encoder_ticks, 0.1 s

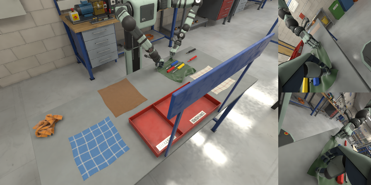R joints 98 24 35 102 4 -13 -113, 392 -61 20, 0 -1 -100, -17 99 -1, 26, tips 13 20 104, 18 58 105, 4 59 105, -11 59 102. L joints 98 49 35 121 7 8 -110, 354 137 30, 0 0 -100, -29 96 0, 0, tips 13 -36 105, 14 -47 106, 6 -38 53, -8 -36 47. Torso joints 837. Base. Camera 1146 -794 770, -57 39 -72, 58 82 -1
3164,2316,2442,3208,2094,1895,768,26,13,20,104,18,58,105,4,59,105,-11,59,102,3164,2605,2444,3427,2124,2136,793,0,13,-36,105,14,-47,106,6,-38,53,-8,-36,47,837,0,0,2048

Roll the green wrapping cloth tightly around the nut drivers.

3156,2313,2440,3204,2090,1900,765,26,13,21,105,18,59,106,4,58,106,-11,59,102,3164,2605,2444,3427,2124,2136,793,0,17,-68,89,19,-20,91,6,-38,53,-8,-36,47,837,0,0,2048
